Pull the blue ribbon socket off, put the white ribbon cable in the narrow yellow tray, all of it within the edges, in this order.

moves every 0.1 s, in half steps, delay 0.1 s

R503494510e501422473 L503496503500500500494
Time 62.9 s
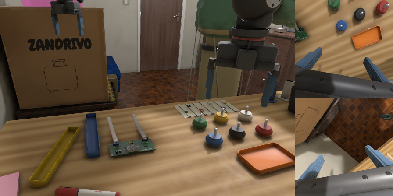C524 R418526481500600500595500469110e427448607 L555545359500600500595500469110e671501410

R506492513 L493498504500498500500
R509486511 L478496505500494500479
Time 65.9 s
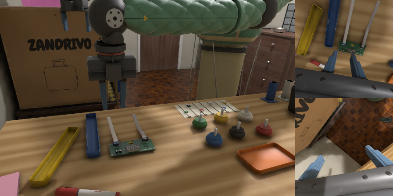C524 R423525496500600500595500469110e436422614 L482557369500600500596500527034e593496433

R505536503e488568492 L507534505e462526526
R504536502e487568490 L507536505e460526527
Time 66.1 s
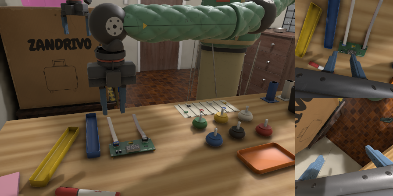C524 R423529496500600500595500469110e437426614 L482561369500600500596500527034e593500433

R503532500e490562490 L505532503e460522527
R501536502e490564490 L505536503e460524527
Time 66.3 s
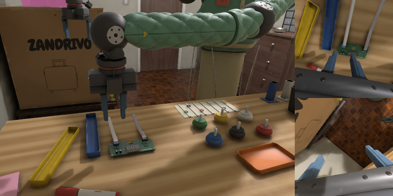C524 R423533496500600500595500469110e437431614 L482565369500600500596500527034e594504433

R503536503e488566492 L505536503e462524526
R504532502e488562492 L504532505e463522525
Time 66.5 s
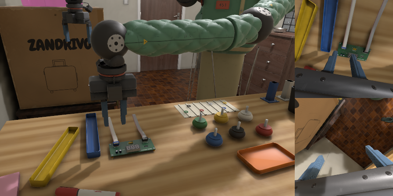C524 R423537496500600500595500469110e437435614 L482570369500600500596500527034e593508433

R504528502e491558492 L504526505e465520523
R504522502e492558494 L507520505e466520522
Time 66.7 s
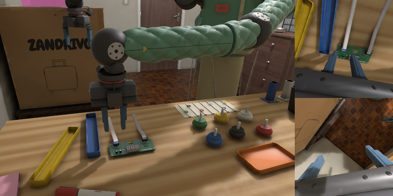C524 R423541496500600500595500469110e437439614 L482573369500600500596500527034e593512433

Re491544492 L505506503e465506523
hold
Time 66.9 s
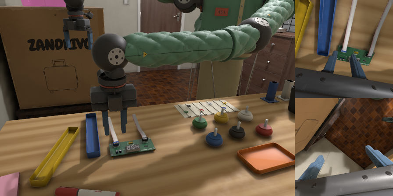C524 R423544496500600500595500469110e437442615 L482576369500600500596500527034e594516433

hold
R503498503
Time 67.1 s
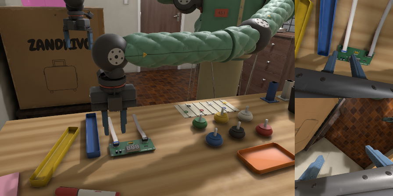C524 R423543496500600500595500469110e437443615 L482575369500600500596500527034e594517433

hold
L505500503
